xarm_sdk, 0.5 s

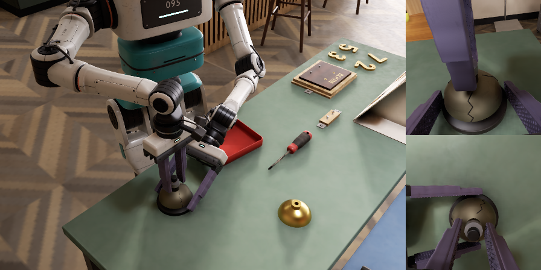R 556 -232 925, 1 1 -100, 26 -97 -1, 37. L 556 -233 867, 34 -81 -48, -92 -38 -1, 98. Base. Camera 1235 -550 1677, -67 40 -63, 52 85 -1
right.set_servo_cartesian([556.0, -232.1, 925.0, -179.7, -0.4, 14.9])
right.set_gripper_position(245)
left.set_servo_cartesian([555.7, -232.6, 867.4, -178.8, -61.6, -68.5])
left.set_gripper_position(652)
base.move(0.0, 0.0, 0.0)

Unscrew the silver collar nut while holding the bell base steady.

right.set_servo_cartesian([556.0, -232.1, 925.3, -179.6, -0.1, -48.1])
left.set_servo_cartesian([555.2, -232.6, 868.3, -178.8, -61.8, -68.6])
left.set_gripper_position(586)
